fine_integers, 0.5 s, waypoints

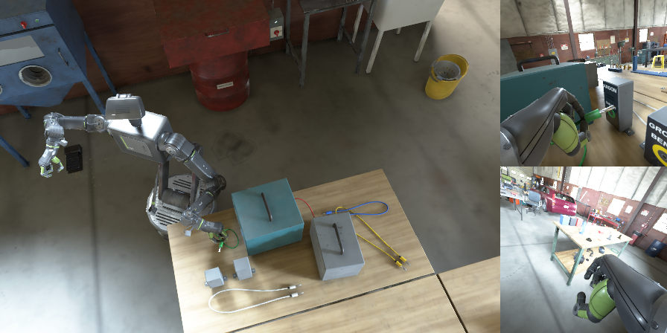R 403 -301 338, 34 24 -91, 91 -34 25, 16, tips 17 25 106, 17 68 107, 6 44 74, -10 40 66, -22 39 59. L 396 611 131, 32 56 -76, 43 -81 -40, 0, tips 17 -35 106, 19 -53 108, 7 -45 62, -11 -43 55, -22 -42 51. Base. Camera 942 1078 2040, -46 -22 -86, -35 94 -6
40259,-30075,33776,24716,18027,6702,1564,1712,2527,10616,1734,6786,10736,604,4396,7440,-969,4002,6618,-2150,3897,5934,39574,61056,13130,-25023,-4611,-6051,0,1706,-3502,10622,1888,-5343,10822,654,-4522,6209,-1060,-4348,5544,-2240,-4156,5078,0,0,0

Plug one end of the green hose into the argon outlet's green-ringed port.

40249,-30066,33781,24713,18022,6698,1579,1740,2512,10703,1750,6861,10754,602,4432,7501,-969,4004,6600,-2136,3893,5920,38111,66720,5861,-24880,-6248,-4103,0,1903,-4703,10022,2188,-4143,10121,651,-4525,6202,-1077,-4369,5516,-2195,-4146,5102,-8,11,0
